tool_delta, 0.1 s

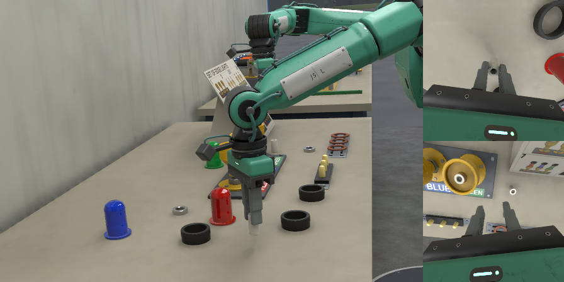R 139 261 1589, 0 100 0, -3 0 100, 34. L 47 379 967, 0 100 0, -34 0 94, 19. Base. Camera 442, -2 23 97, 100 8 0

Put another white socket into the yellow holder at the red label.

R500500500 L489537467500500500496
